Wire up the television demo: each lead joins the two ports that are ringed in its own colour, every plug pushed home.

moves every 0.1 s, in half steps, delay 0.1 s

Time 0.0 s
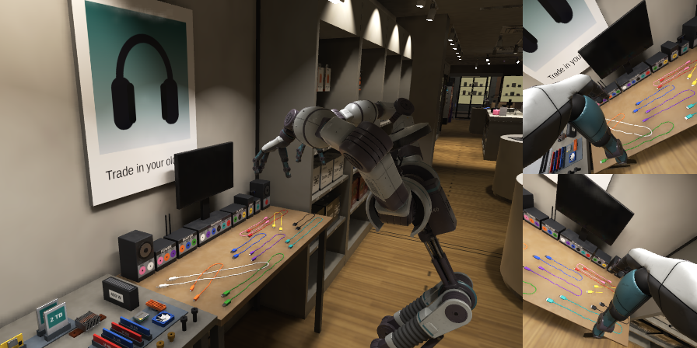C514 R568602721500600499414500551119t521486652i530630654m506630655e695540759 L514597626500600499586499449119t521513652i530370654m506370654e576548504

hold
R502492499e506484489 L502492499
R502476499e515452469 L502476499e506478499
R503454497501500502500e519428459 L503456497501500502500e511458500
R505444496e519420459 L505444496e513448499
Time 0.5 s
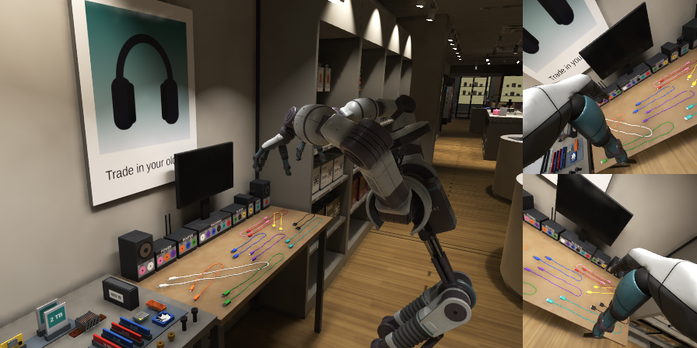C514 R568597721499600499414500551119t521486652i530630654m506630655e698531754 L514592626500600499586500449119t521513652i530370654m506370654e577544504

R504442498e516424462 L504442498e512444501
R500454500e510432467 L501452502e510446502
R497470503e502438475 L497468503e505450502
R495488504499500498500e496444480 L493488505499500498500e500456504
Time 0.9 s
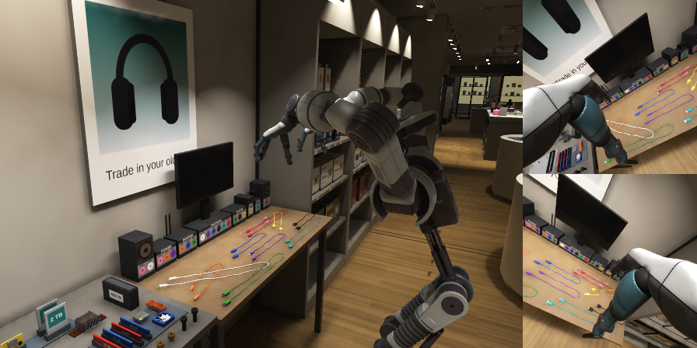C514 R568587720499600500414499551119t521486652i530630654m506630655e700516746 L515581626500600499586500449119t521513652i530370654m506370654e579532504

R495502502e493468490 L493504503
R496508502e495492498
hold
hold
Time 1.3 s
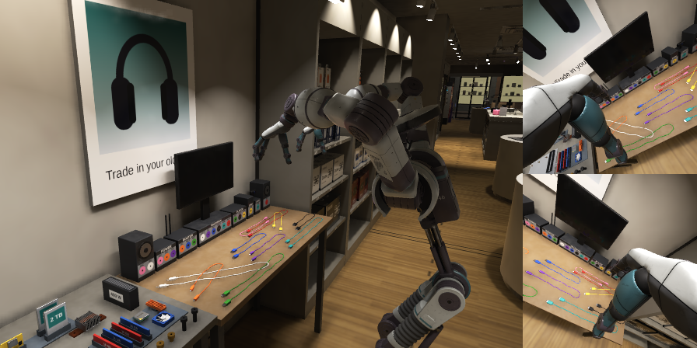C514 R567588721500600499414500551119t521486652i530630654m506630655e699512745 L514582626501600499586499449119t521513652i530370654m506370654e579529505

hold
B502501500
B511506500
B524512500
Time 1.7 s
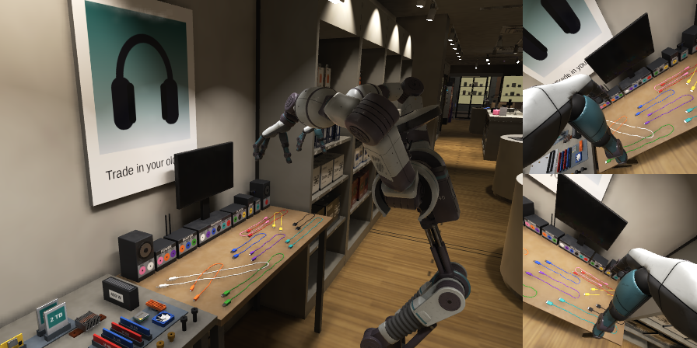C514 R567586721499600499414500551119t521486652i530630654m506630655e697512745 L514581626500600499586500449119t521514652i530370654m506370654e577529505

B536518500
B546523500
B553527500
B555528500
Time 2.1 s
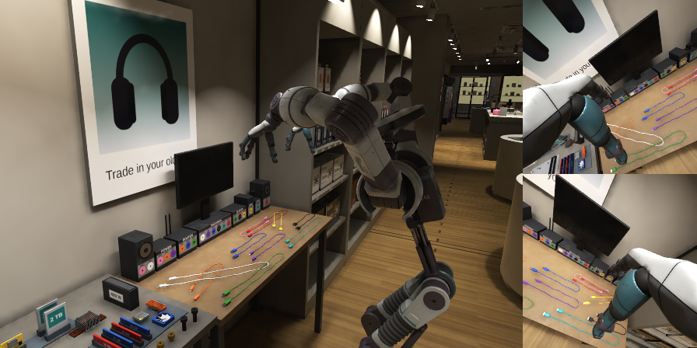C514 R549587722499600499414500551119t521486652i530630654m506630655e683512746 L496581628500600499586500449119t521514652i530370654m506370654e563529506

B553527500
B547524500
B539520500
B528514500
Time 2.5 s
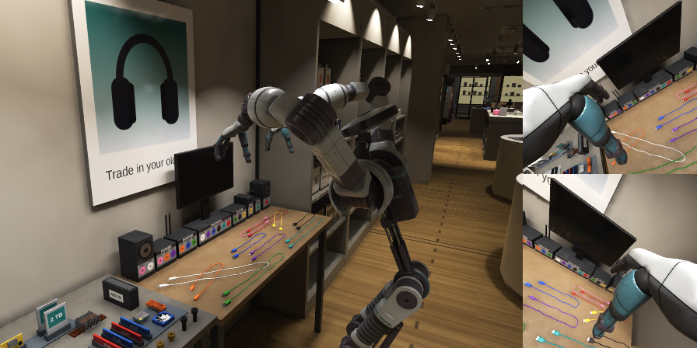C514 R523587724500600499414500551119t521486652i530630654m506630655e658512748 L469582629501600499586499449119t521514652i530370654m506370654e538529507

B515508500
hold
hold
hold
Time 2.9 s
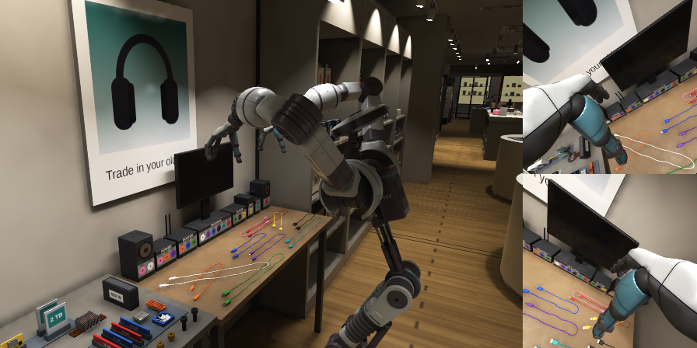C514 R517587724500600499414500551119t521486652i530630654m506630655e649512748 L464582629501600499586499449119t521514652i530370654m506370654e529529508

hold
hold
hold
hold
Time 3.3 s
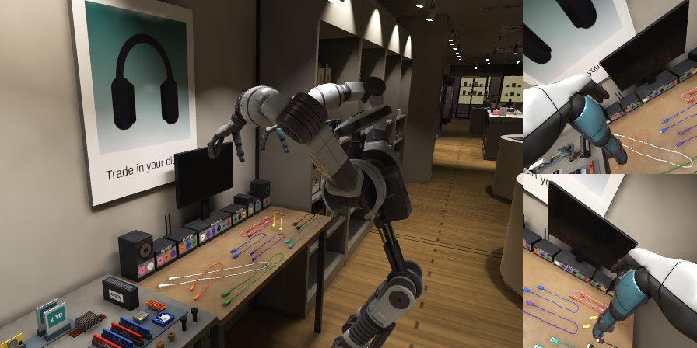C514 R518587724499600499414500551119t521486652i530630654m506630655e649512748 L465581629500600499586499449119t521514652i530370654m506370654e529529508

hold
hold
hold
E496508
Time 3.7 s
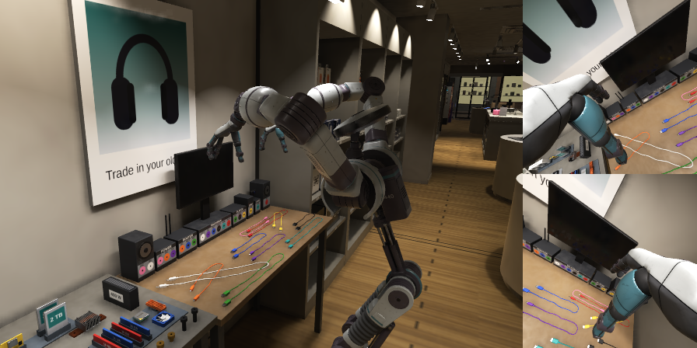C514 R518587724499600499414500551119t521486652i530630654m506630655e649512748 L465581629500600499586499449119t521514652i530370654m506370654e529529508

E487528
E476550
E473558
E479544
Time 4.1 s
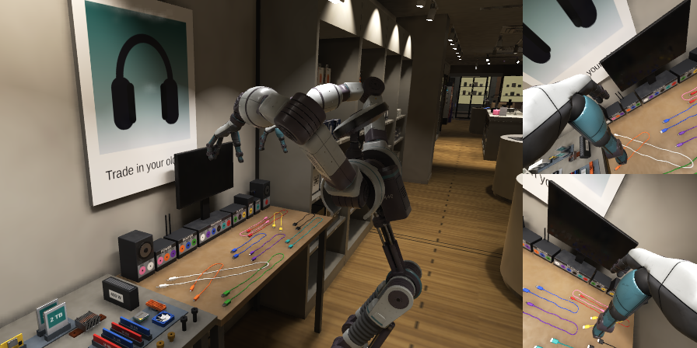C514 R517587724500600499414500551119t521486652i530630654m506630655e649512748 L464582629500600499586499449119t521514652i530370654m506370654e529529508

hold
hold
hold
hold
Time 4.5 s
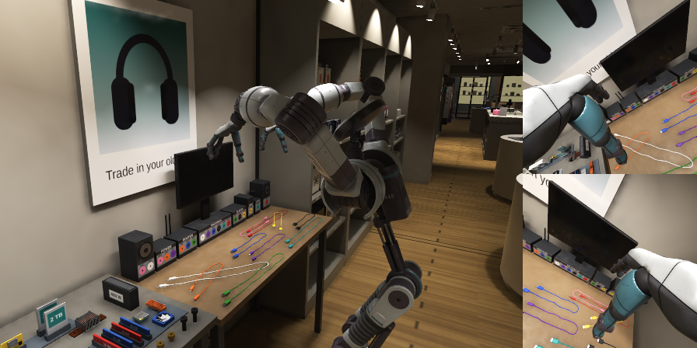C514 R518587724499600499414500551119t521486652i530630654m506630655e649512748 L464581629500600499586499449119t521514652i530370654m506370654e529529508

hold
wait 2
Li499500500m500506500
Li496500500m500535495
Li494500499m501565470
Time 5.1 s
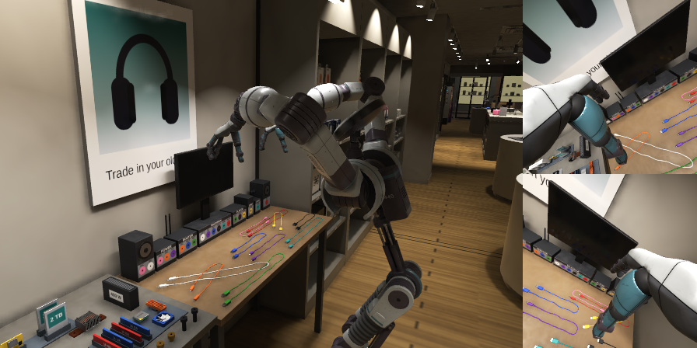C514 R518587724500600499414500551119t521486652i530630654m506630655e649512748 L464581629500600499586499449119t521514652i529370654m506373654e529529508

Li493500499m502564449
Lm503540446
Lm502514466
hold
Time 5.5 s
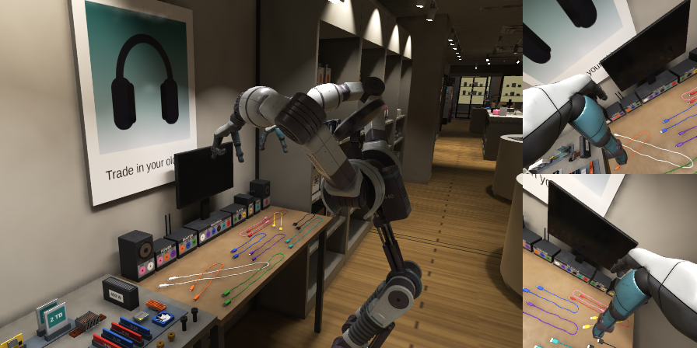C514 R518587724500600499414500551119t521486652i530630654m506630655e649512748 L464581629500600499586499449087t521514652i522371653m508442608e529529508

Lm500501496
hold
Lm500500499
Ri499500500m500494500
Ri496500500m500465495
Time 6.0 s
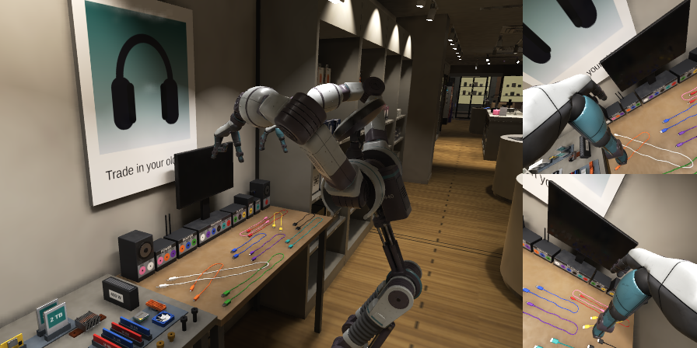C514 R518587724500600499414500551119t521486652i530630654m506629654e649512748 L464581629500600499586499449086t521514652i522370653m508446593e529529508

Ri493500499m501435470
Ri493500499m502436449
Rm503460446
Rm502486466
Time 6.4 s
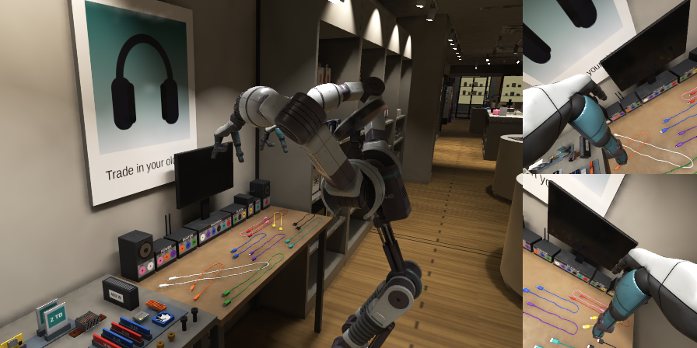C514 R518587724500600499414500551087t521486652i522629653m508558608e649512748 L464581629500600499586499449086t521514652i522370653m508446593e529529508

hold
Rm500499496
hold
Rm500500499
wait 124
L496522489498508504500t500497501i500511502
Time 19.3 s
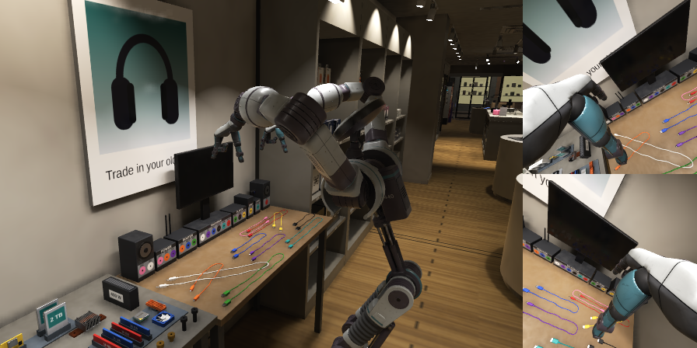C514 R518587724500600499414500551085t521486652i522629653m508555593e649512748 L464581629500600499586499449086t521514652i522370653m508446593e529529508

L490546476492518507500t500493501i500514502
L485570462488528512500t500490501i500516501
L480584454489536516500t500489500i500512500
L479598448488538519500t500490500i500511500
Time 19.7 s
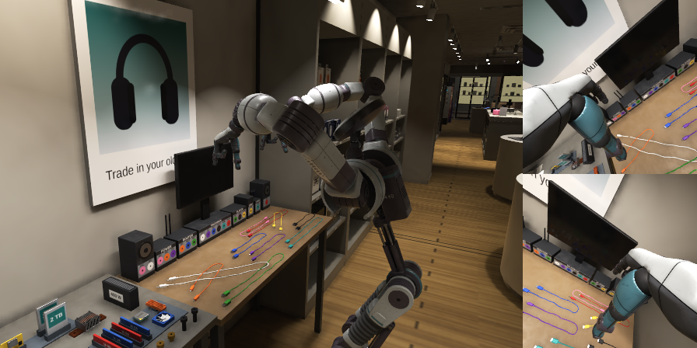C514 R518587724499600499414500551085t521486652i522629653m508555593e649512748 L462590625495600494580501439072t522507653i522384654m508446593e527536503

L478602446488538519500t500490500i500510500
L475602450489538520500t500489500i500511500
L474598452490534522500t500488500i500511500
L481572467493524516500t500488500i500511500
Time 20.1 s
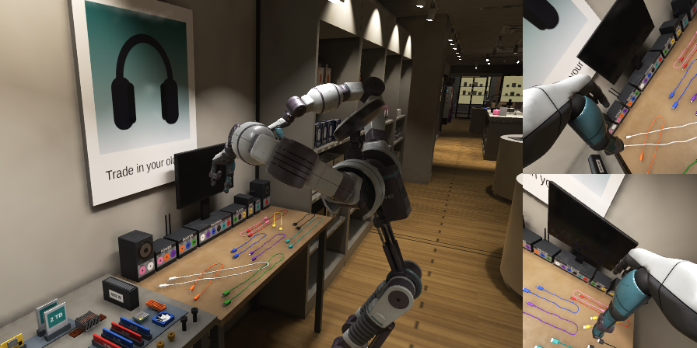C514 R518587724499600499414500551085t521486652i522629653m508555593e649512748 L457611613479597490558504419053t522495653i522398654m508446593e523562489

L489544481496514509500t500488500i501511500
L491526489497508506500t500489500i501511500
L492526491497506506500t500490500i500506500
L493526488499506505500t500490500i500504500
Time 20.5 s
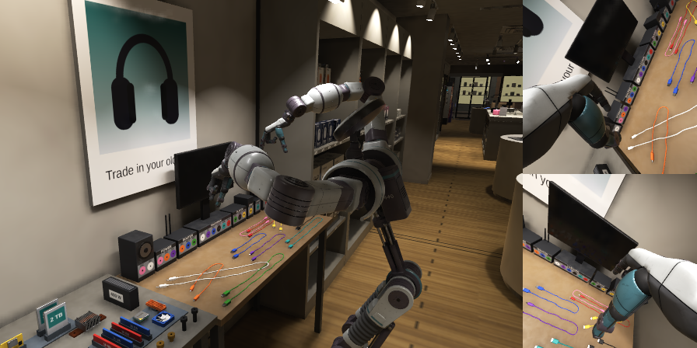C514 R518587724499600499414500551085t521486652i522629653m508555593e649512748 L453623608469594490546506412032t522480653i523411654m509446593e521583483

L492526486498508504500t500490500i500503500
L490526487499508505500t500498500i500504500m500500499
L487530486497508506500i500499500m500500499e485644511
L483548482498510508500t500499500i500501500m499500500e498648517
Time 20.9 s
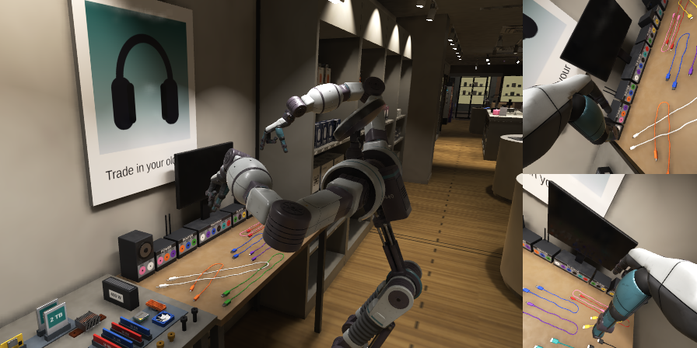C514 R518587724499600499414500551085t521486652i522629653m508555593e649512748 L451629605464593491541507409019t522470653i523416655m509446593e519605482

L480558477497512511500i500502500m500500501e519632512
L478566474496512514500t502481496i503518496m500500498e531620510
L468576473496514516500t500498500i500501500m501500500
L457594474497514518500t499500501i499496501
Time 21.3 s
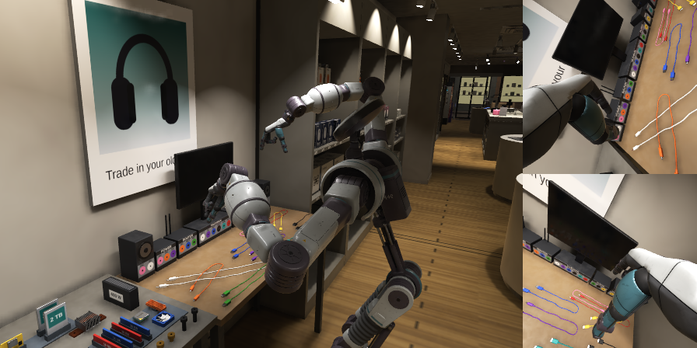C514 R518587724499600499414500551085t521486652i522629653m508555593e649512748 L447640602457590494531509405014t522467653i523420654m508446593e522635485

L445602481498510517500t499507502i498490502
L438602492497504515500
L430596511498492513500e502548524
L423588527500482512500m499500500e480554544
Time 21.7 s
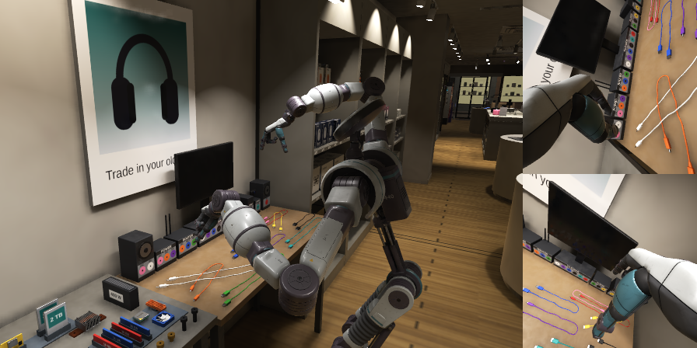C514 R518587724499600499414500551085t521486652i522629653m508555593e649512748 L435661597446584496523510403016t521467653i523417655m509446593e530653487

L419582536499478510500e468568565
L418580539498476508500e468580579
L428572535500476507500e476578581
L441564530499480505500e483568575
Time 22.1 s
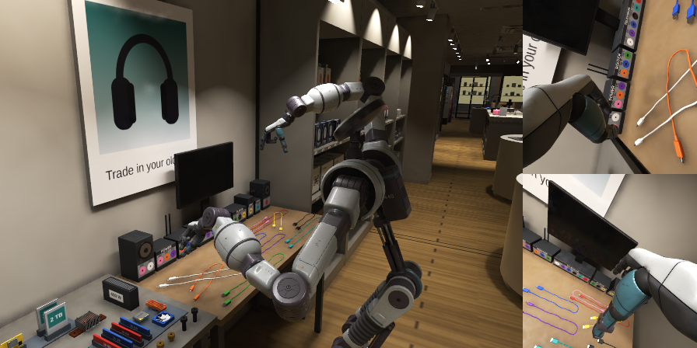C514 R518587724500600500414500551085t521486652i522629653m508555593e649512748 L416682604442580485538510408016t521467653i523417655m508446593e523671504

L458552523499486505500e491552556
L471542517500490504500
L484526509
L493506504
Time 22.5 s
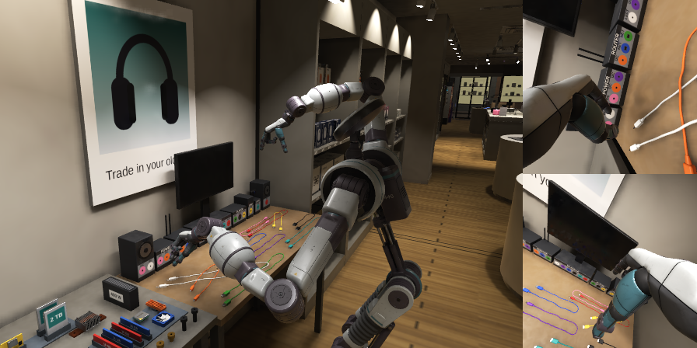C514 R518587724500600499414500551085t521486652i522629653m508555593e649512748 L408692607442579479546511412016t521468653i523417655m508446593e522679512

hold
hold
hold
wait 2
L502516499497498506500t500497500i500502500
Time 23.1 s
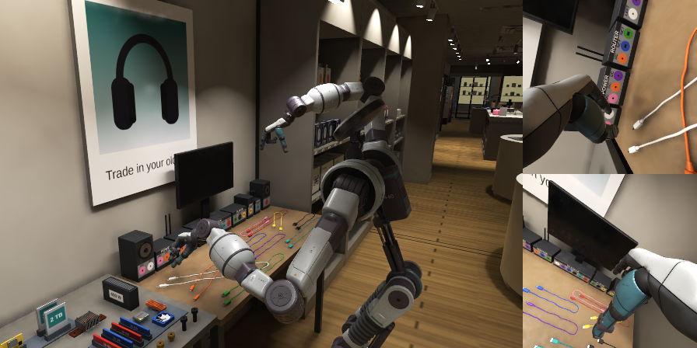C514 R518587724500600499414500551085t521486652i522629653m508555593e649512748 L407693608441578479546511412016t521468653i523417655m508446593e522679513

L505534497492496514500t500495499i500504499
L507548496490494518500t501483496i502515496m500500497
L505552497490494518500t500499500i500502500m500500501
L505554497491496512500t501493498i501506499m500500499
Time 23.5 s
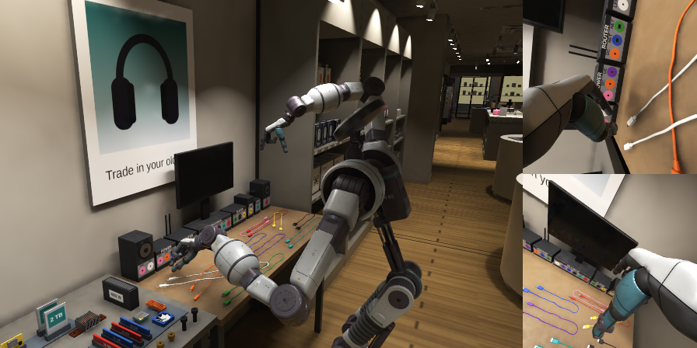C514 R518587724500600499414500551085t521486652i522629653m508555593e649512748 L408700607435571473548511413002t522458652i524425653m508446591e527684515

L504548500493498509500t500508502i499493502m500500502
L502540499
L500536500t499506502
L500526500
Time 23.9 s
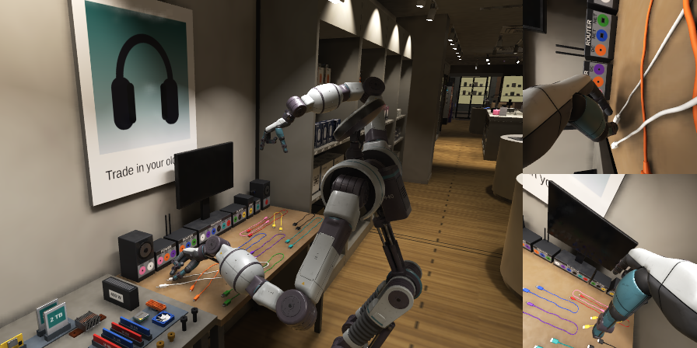C514 R518587724499600499414500551085t521486652i522629653m508555593e649512748 L408711607432566470548510413010t522464653i523420654m508446593e533691517

L500518500
L500514500
Lt504501500
hold
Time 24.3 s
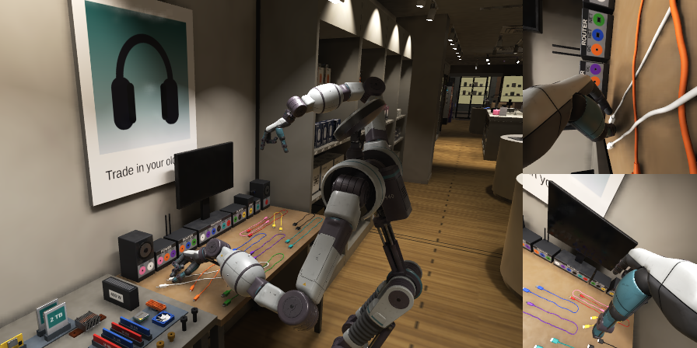C514 R518587724499600499414500551085t521486652i522629653m508555593e649512748 L409712607431566470548510413010t517463653i523420654m508446593e534691518

Lt507502500
hold
Lt506500501
Lt504497501i500503501
hold
Lt504496500i500504500
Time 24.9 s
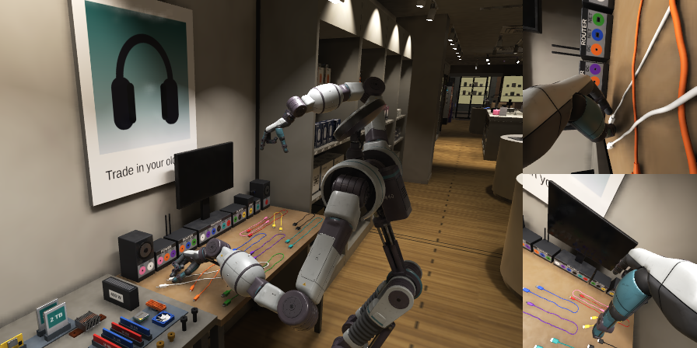C514 R518587724499600499414500551085t521486652i522629653m508555593e649512748 L409712607431566469548510413010t517463653i523421655m508446593e534691518

Lt504495500i501506499
Lt504495500i501507500
Li501505500
Lt504495500i501505500
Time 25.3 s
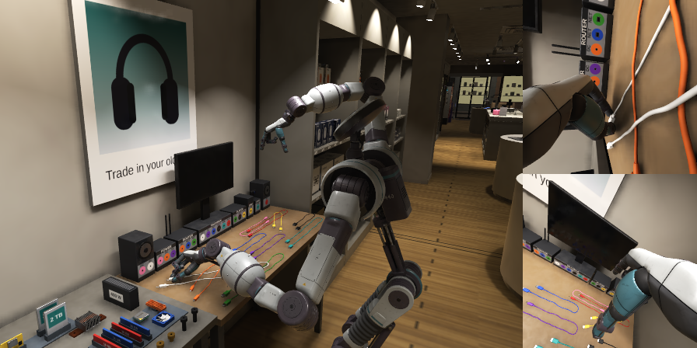C514 R518587724499600499414500551085t521486652i522629653m508555593e649512748 L409712607431566470548510413003t518459653i524426655m508446593e534691518

L499508498502500499500t504495500i501507499
hold
Lt504498500i501505499
Lt504492498i502510497m500500498
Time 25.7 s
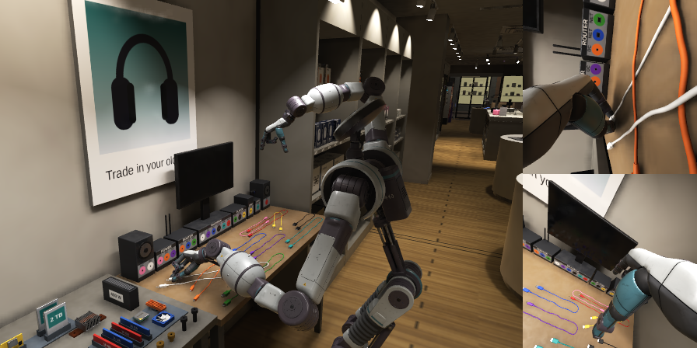C514 R518587724499600499414500551085t521486652i522629653m508555593e649512748 L409712607431566470548511413000t518457653i524428656m508446593e534692518

Lt505486495i503516494m500501496
Lt505483494i503518493
L499510498t504483495i503519493m500500496
Lt504484495m500500496
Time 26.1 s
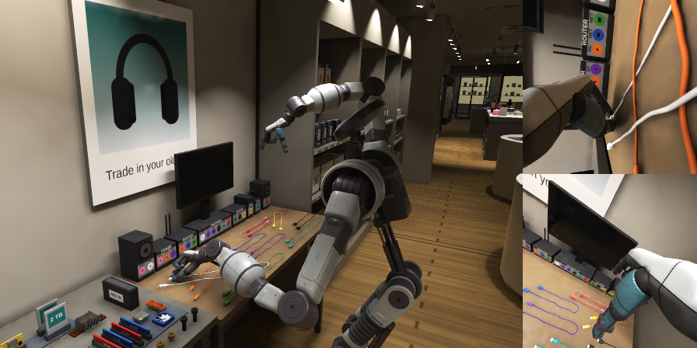C514 R518587724499600499414500551085t521486652i522629653m508555593e649512748 L408712607431566470548511413000t519455652i524429655m508447589e534692518

Lm501500496
Lm501500496
hold
Lm500500496
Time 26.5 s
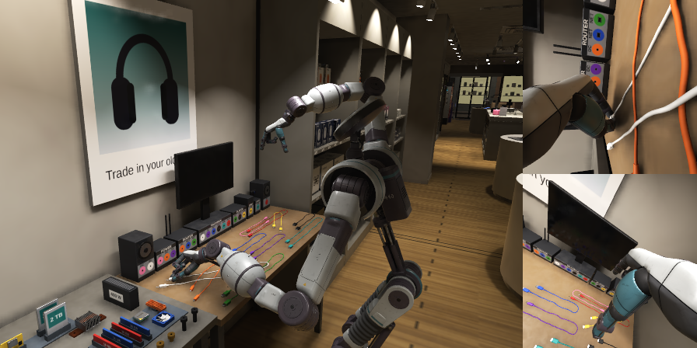C514 R518587724499600499414500551085t521486652i522629653m508555593e649512748 L409712607431566470548511413000t519455652i524429655m509446584e534692518

L499506498
L499488498499502498500m500500496
L499464498498504497500
L498432497494516497500t503487496i503517494m500499498
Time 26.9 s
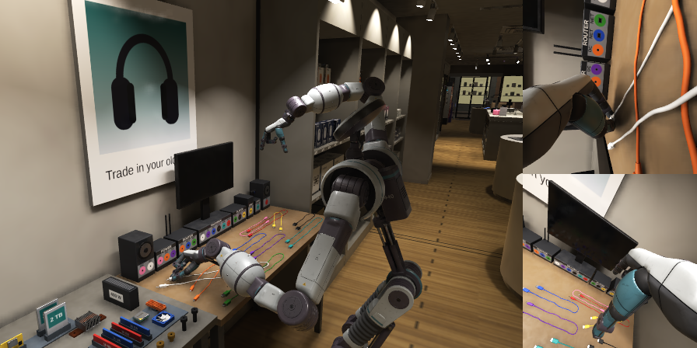C514 R518587724500600499414500551085t521486652i522629653m508555593e649512748 L408709607431566471547510412000t519455653i524429655m509446580e532689516

L497416495491530496500t503489497i502515495m500498499
L494430494488542495500t503487496i503516494
L493454492484550496500t503485496i503518494
L492476491482554497500t503484495i503518493e453352432
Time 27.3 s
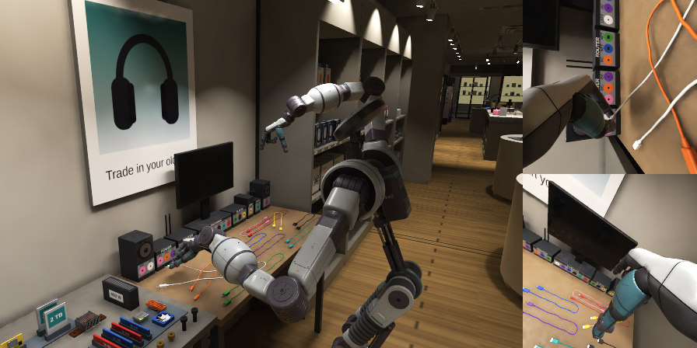C514 R518587724499600499414500551085t521486652i522629653m508555593e649512748 L407696606427566482526502403000t519456653i524430655m509444579e524672505

L491490489484556496500e459364450
L489500493485552497500t504483495e464390470
L486504492486548499500e468420489
L478506494485548502500
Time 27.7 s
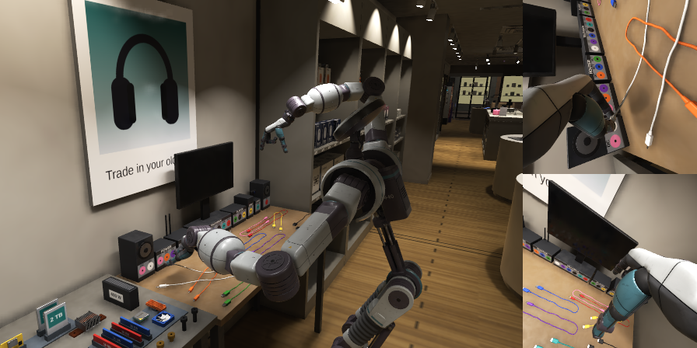C514 R518587724500600499414500551085t521486652i522629653m508555593e649512748 L405694605424565502489489401000t518456653i524430655m509444579e515645494

L468514498486548504500
L461524509489542504500
L452530517491532505500
L452532521495522503500
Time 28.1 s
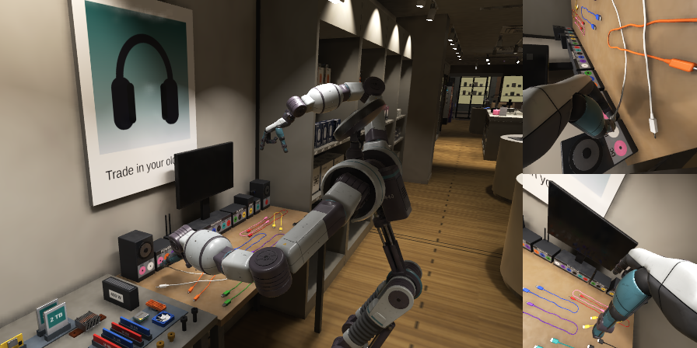C514 R518587724499600499414500551085t521486652i522629653m508555593e649512748 L398697606426564520459480411000t518456653i524430655m509444579e509644499

L463526520496510500500t504486496i503515495
L478516513t503488497i502513496
L491506505498500501500t503489497i502512496m500500499
Lt503492498i501509497
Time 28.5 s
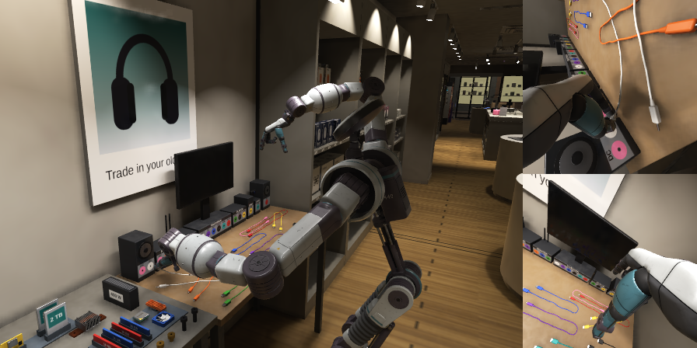C514 R518587724500600499414500551085t521486652i522629653m508555593e649512748 L391702610427564524452478415000t519456653i525430655m509444579e504652509

hold
hold
Lt502492498
hold
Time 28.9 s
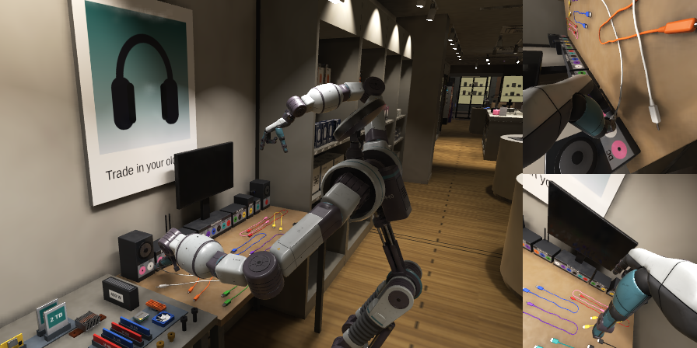C514 R518587724499600499414500551085t521486652i522629653m508555593e649512748 L391702609427564524452477415000t519456653i524429655m509444578e504653509

Lt502491498
L497498499t502490497i501510497
L495498499
L492496498500498500500i502511497
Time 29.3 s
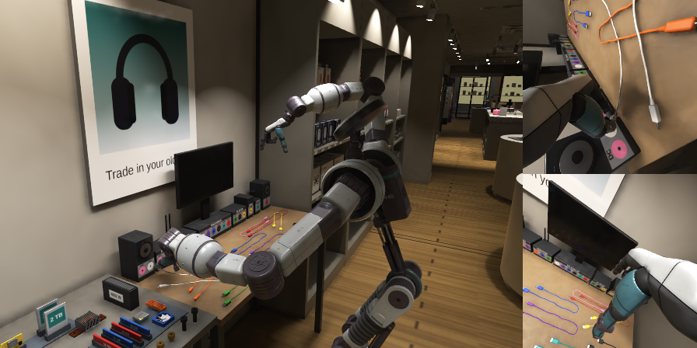C514 R518587724500600499414500551085t521486652i522629653m508555593e649512748 L391702609427564524453477415000t519456653i524429655m509444578e504653509

L492496498
L494498501
L499500505
L499500503
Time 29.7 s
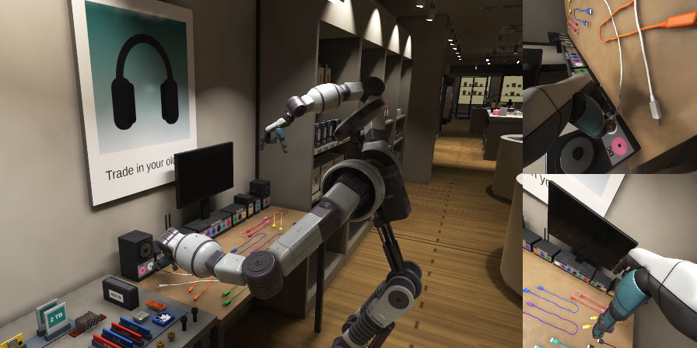C514 R518587724500600499414500551085t521486652i522629653m508555593e649512748 L390701609427564523453477415000t519456653i525430656m509444578e503653510

L495498496
L495498499
L499500505
L500502504
